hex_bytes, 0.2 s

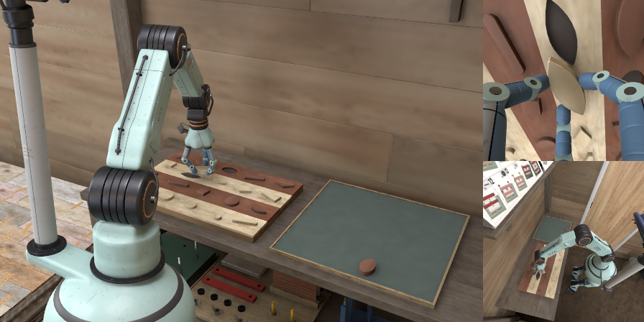R -153 830 1493, 0 100 0, 96 0 29, 38, tips 0 -25 146, 24 14 147, -24 14 146. Base. Camera 904, -1 48 88, 100 3 0

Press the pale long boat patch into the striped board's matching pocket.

9527097FD7F8808936D69800800800800800800800800800800800800
